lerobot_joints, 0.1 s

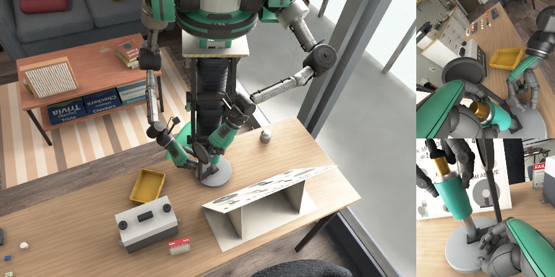R joints -1 13 -9 82 73 -49 -16, 424 -78 34, -13 76 -64, 98 18 1, 9, tips 15 34 125, 24 59 125, 7 58 124, -10 40 66, -21 39 59. L joints 64 33 -86 98 54 -47 20, 462 -19 158, 0 0 -100, -63 78 0, 37, tips 19 -22 124, 23 -75 125, 5 -74 125, -10 -42 56, -22 -42 51. Torso joints 364. Base. Camera 1107 -125 1109, -59 7 -80, 5 100 4
{"right_j1.pos": -0.9, "right_j2.pos": 13.3, "right_j3.pos": -8.6, "right_j4.pos": 82.3, "right_j5.pos": 72.8, "right_j6.pos": -48.8, "right_j7.pos": -15.6, "right_grip.pos": 10, "right_thumb_x.pos": 14.9, "right_thumb_y.pos": 34.0, "right_thumb_z.pos": 124.6, "right_index_x.pos": 23.6, "right_index_y.pos": 59.3, "right_index_z.pos": 125.4, "right_middle_x.pos": 6.8, "right_middle_y.pos": 57.6, "right_middle_z.pos": 124.1, "right_ring_x.pos": -9.7, "right_ring_y.pos": 40.1, "right_ring_z.pos": 65.8, "right_little_x.pos": -21.4, "right_little_y.pos": 39.4, "right_little_z.pos": 59.4, "left_j1.pos": 64.2, "left_j2.pos": 32.9, "left_j3.pos": -86.2, "left_j4.pos": 97.9, "left_j5.pos": 53.5, "left_j6.pos": -46.7, "left_j7.pos": 20.3, "left_grip.pos": 39, "left_thumb_x.pos": 19.4, "left_thumb_y.pos": -22.1, "left_thumb_z.pos": 123.8, "left_index_x.pos": 23.1, "left_index_y.pos": -75.2, "left_index_z.pos": 125.5, "left_middle_x.pos": 5.4, "left_middle_y.pos": -73.5, "left_middle_z.pos": 124.8, "left_ring_x.pos": -10.0, "left_ring_y.pos": -42.2, "left_ring_z.pos": 56.1, "left_little_x.pos": -21.9, "left_little_y.pos": -41.7, "left_little_z.pos": 51.2, "t1.pos": 363.7, "forward.pos": 0.0, "left.pos": 0.0, "turn_left.pos": 0.0}

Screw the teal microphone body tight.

{"right_j1.pos": -0.8, "right_j2.pos": 13.3, "right_j3.pos": -8.6, "right_j4.pos": 82.0, "right_j5.pos": 72.6, "right_j6.pos": -48.8, "right_j7.pos": -15.7, "right_grip.pos": 11, "right_thumb_x.pos": 14.9, "right_thumb_y.pos": 34.1, "right_thumb_z.pos": 124.6, "right_index_x.pos": 23.6, "right_index_y.pos": 59.0, "right_index_z.pos": 125.9, "right_middle_x.pos": 5.8, "right_middle_y.pos": 60.4, "right_middle_z.pos": 125.4, "right_ring_x.pos": -9.8, "right_ring_y.pos": 40.0, "right_ring_z.pos": 65.6, "right_little_x.pos": -21.2, "right_little_y.pos": 39.2, "right_little_z.pos": 59.2, "left_j1.pos": 66.7, "left_j2.pos": 32.1, "left_j3.pos": -87.6, "left_j4.pos": 92.5, "left_j5.pos": 72.4, "left_j6.pos": -43.8, "left_j7.pos": -6.2, "left_grip.pos": 23, "left_thumb_x.pos": 16.8, "left_thumb_y.pos": -54.5, "left_thumb_z.pos": 112.8, "left_index_x.pos": 21.8, "left_index_y.pos": -55.4, "left_index_z.pos": 120.3, "left_middle_x.pos": 5.8, "left_middle_y.pos": -56.2, "left_middle_z.pos": 118.8, "left_ring_x.pos": -10.0, "left_ring_y.pos": -42.8, "left_ring_z.pos": 55.5, "left_little_x.pos": -21.4, "left_little_y.pos": -41.3, "left_little_z.pos": 51.5, "t1.pos": 363.4, "forward.pos": -0.1, "left.pos": 0.0, "turn_left.pos": 0.0}
